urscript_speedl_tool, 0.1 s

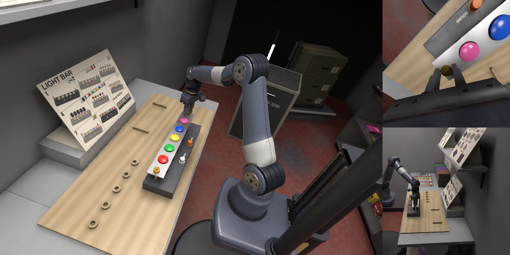R 96 655 916, 0 100 0, -63 0 -77, 31. Base. Camera 795, 11 63 77, 99 -17 0

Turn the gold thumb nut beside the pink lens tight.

speedl(in_tool([0.000, 0.000, 0.000, 0.00, 0.00, -2.05]), a=5)
rq_move(184)
set_base([0.000, 0.000, 0.00])
